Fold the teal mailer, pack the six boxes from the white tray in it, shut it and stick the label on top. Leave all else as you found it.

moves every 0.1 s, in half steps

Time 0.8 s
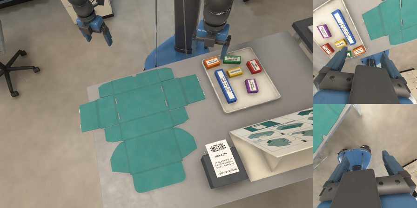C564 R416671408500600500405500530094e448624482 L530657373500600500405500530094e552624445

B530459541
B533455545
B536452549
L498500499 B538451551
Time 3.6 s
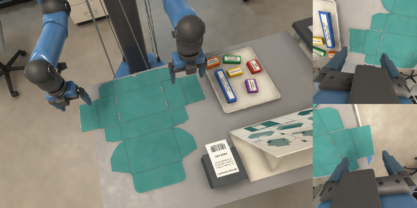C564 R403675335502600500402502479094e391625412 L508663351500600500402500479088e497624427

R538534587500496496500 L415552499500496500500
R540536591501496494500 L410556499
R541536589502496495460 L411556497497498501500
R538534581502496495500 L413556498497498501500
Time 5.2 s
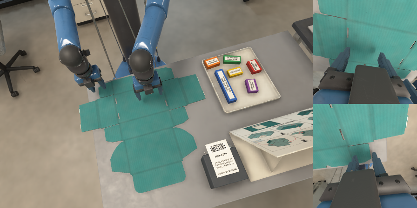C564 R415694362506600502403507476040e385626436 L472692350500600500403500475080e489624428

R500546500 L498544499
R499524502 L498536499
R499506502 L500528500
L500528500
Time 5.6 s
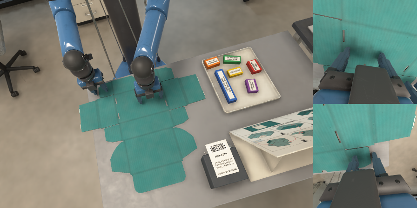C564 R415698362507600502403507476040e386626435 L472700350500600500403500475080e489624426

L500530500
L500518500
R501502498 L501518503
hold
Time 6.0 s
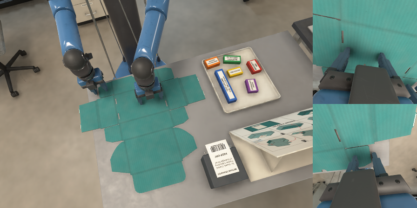C564 R415698362507600501403507475040e386626436 L472701350500600500403500475080e489623425

hold
hold
hold
R500500496
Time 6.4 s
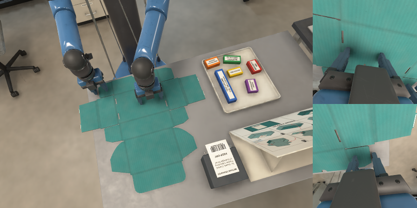C564 R415698362507600501403507475040e386626435 L472701350500600500403500475080e489624425

R501500494
hold
hold
hold
R501510498500498500500
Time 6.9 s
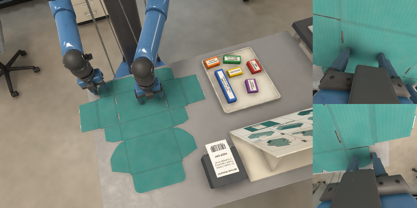C564 R415698362507600502403507476040e386626435 L472701350500600500403500475080e489624425

R503518497
R508512497
R511504500
R511500500
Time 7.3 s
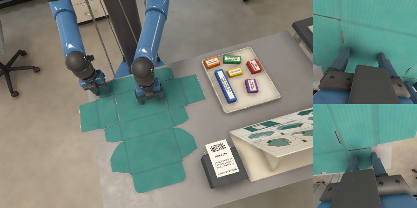C564 R416701362506600501403506475040e386626434 L472701350500600500403500475080e489624425

R509500500
R509494500
R509488500
R511484500
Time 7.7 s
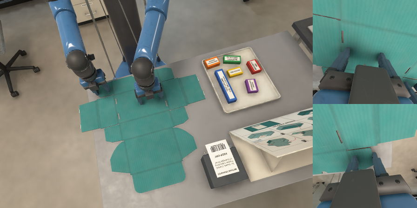C564 R416699362506600501403506475041e386626435 L472701350500600500403500475080e489624425

R511482500
R501502498500500500500 L502502496
hold
hold
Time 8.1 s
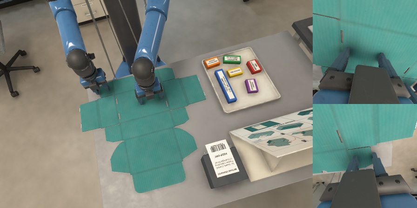C564 R417699362505600501403505475040e385627435 L472701349500600500403500475080e489624425

hold
hold
R494500499501502498500 L499506502
R487504499 L499510502
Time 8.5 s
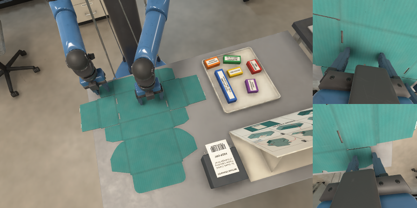C564 R417699362506600501403506475040e386626435 L472701349500600500403500475080e489624425

R494510499 L499516502
R502514501 L499520502
R507510499
R510506498
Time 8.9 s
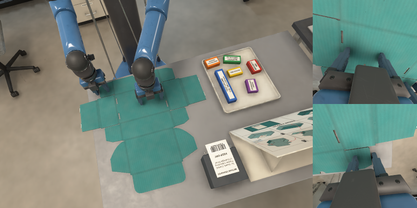C564 R416701363506600501403506476040e386626435 L472701349500600499403500475080e489623425

R510502498
R507500499501500498500
R505496498 L499520502
R505488498
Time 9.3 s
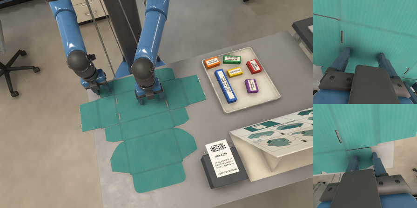C564 R417700363506600501403506476041e386626435 L472701349500600500403500475080e489623425

R507484499
R509482500
R512478499
R515476500
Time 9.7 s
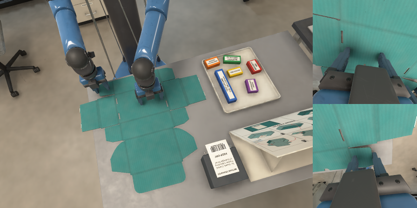C564 R418696363506600501403506476041e385626435 L472701349500600500403500475080e489623425

R517474501
R519476502502500496500
R523478502504500491500
R525478503506500483500
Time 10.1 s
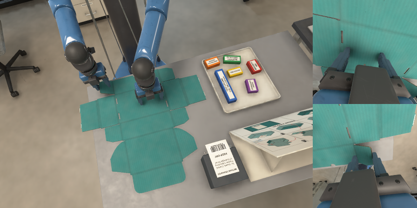C564 R421690364508600502403508476041e385626435 L472701349500600500403500475080e489623425

R527482503505500480500
R531486505505500480500
R537490506506500481500
R545498507506500481500
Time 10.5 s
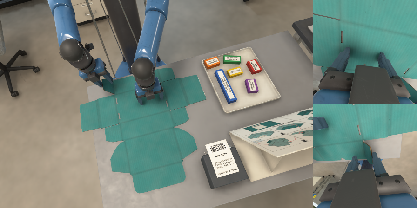C564 R426685365520598505405520477041e385626436 L472701349500600500403500475080e489623425

R551508510505500480500
R555520509505498480500
R557532510506498481500
R552542510506500483500
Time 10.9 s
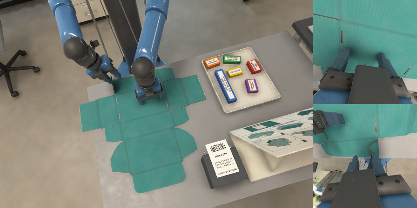C564 R437683368532595508408533477037e385626434 L472701349500600499403500475080e489623424

R542554508
R538544504501500494500
R525534503
R515528500
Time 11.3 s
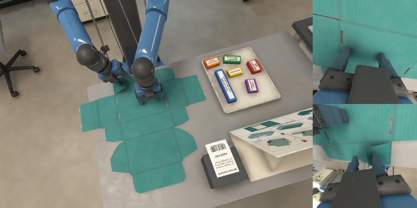C564 R445693370536593509410537478040e385627433 L472701349500600500403500475080e489624425

R509524500
R505518498
R503510497
R500502496
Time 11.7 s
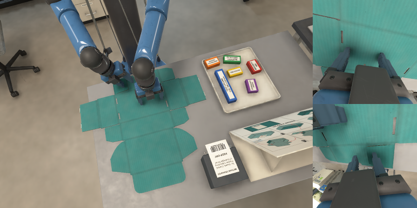C564 R446696370536593509410537478040e386627432 L472701349500600500403500475080e489623425

R494476495499500508500
R482450492496500518500
R460452486496500524500
R440468482495500526500
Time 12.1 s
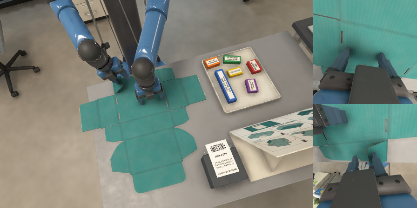C564 R441688369525597506406526477040e385627433 L472701349500600500403500475080e489623425

R434488481495500526500
R438500481495500526500
R460504486497500516500
R487502494499500506500
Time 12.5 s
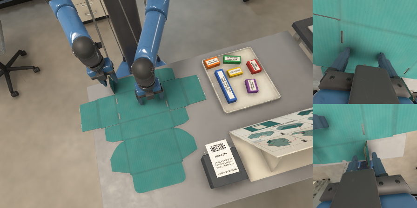C564 R429687366509600502403509476040e385627433 L472701349500600500403500475080e489623425

R499502497
hold
hold
hold
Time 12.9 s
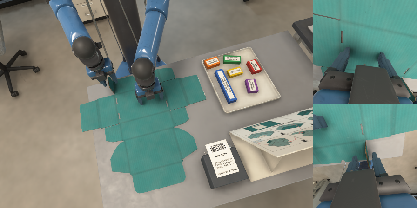C564 R429687366508600502403509476040e385627433 L472701349500600500403500475080e489623425

R500502496
R500504496
hold
hold
hold
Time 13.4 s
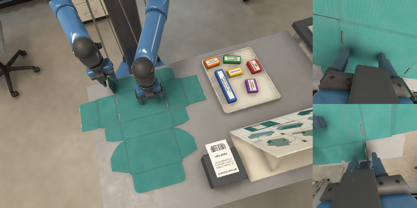C564 R429687366508600502403509476040e385627433 L472701349500600500403500475080e489623425

R507500464
R514500430
R518502407
R513504398499500502500
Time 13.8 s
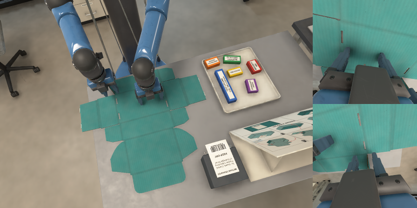C564 R432687351508600502403508476040e391627423 L472701349500600500403500475080e489623425

R504508394
R492514396
R486518395
R485520397
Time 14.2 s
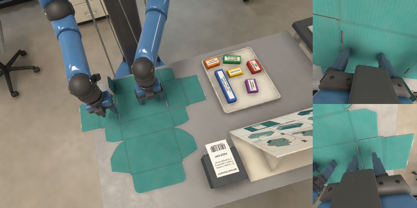C564 R430690328508600502403508476040e398623403 L472701349500600500403500475080e489623425

R485522401499500502500
R487526411
R493534438
R496540465
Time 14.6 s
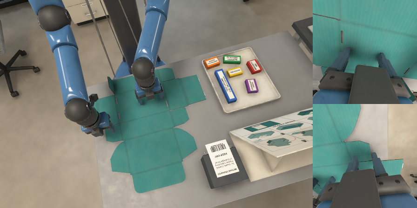C564 R428697312507600502403507476040e402615384 L472701349500600500403500475080e489623425

R499534487
R503524497
R509514500
R511506500
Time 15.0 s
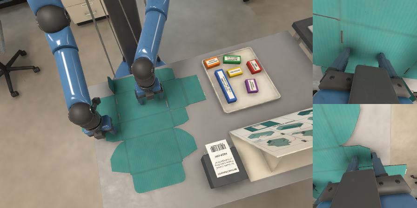C564 R429701311507600502403507476040e403613381 L472701349500600500403500475080e489623425

R509504500
R507504499
R507498499
R507490499
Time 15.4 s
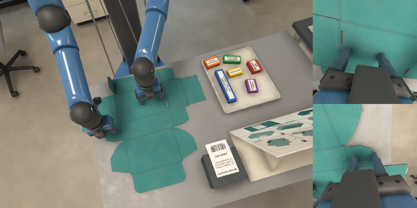C564 R430700312506600501403506476041e403613381 L472701349500600500403500475080e489623425

R509484500
R509482500
R513480501
R514478502
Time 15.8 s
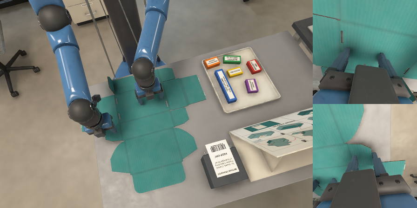C564 R431695312506600501403506476041e403614383 L472701349500600500403500475080e489623425

R519478502
R521478503
R524478504502500490500
R527480503504500482500
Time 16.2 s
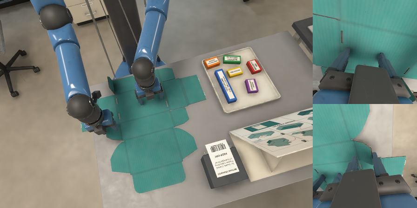C564 R434689313509600502403510476041e403615385 L472701349500600500403500475080e489623425

R529486504505498478500
R531488505507498479500
R539492506506500481500
R544500509504500482500
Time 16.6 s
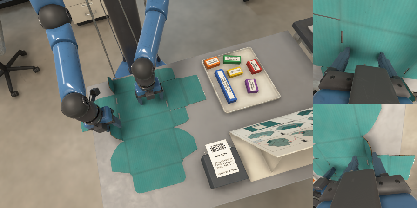C564 R439684314522597505405522477041e402615385 L472701349500600499403500475080e489623425

R552510510504500482500
R558522513506500481500
R558534513506500481500
R551544510504500482500
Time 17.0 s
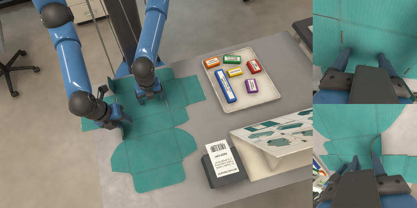C564 R451684317533594508409534478040e404615385 L472701349500600499403500475080e489623424

R541556507
R538544504
R526532505
R516528503
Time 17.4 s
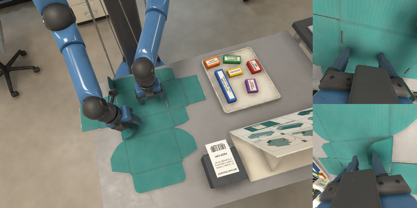C564 R458694319536593509410537478040e407613383 L472701349500600500403500475080e489624425

R509524500
R505522498
hold
R499504497
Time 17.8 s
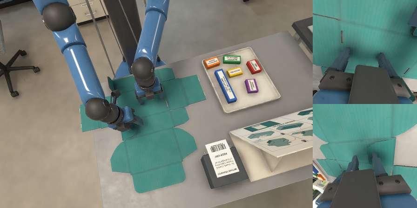C564 R459696319536593508410537478040e408612381 L472701349500600500403500475080e489623425

R492478494499500508500
R480452491496500518500
R460452486496500524500
R441468485495500526500
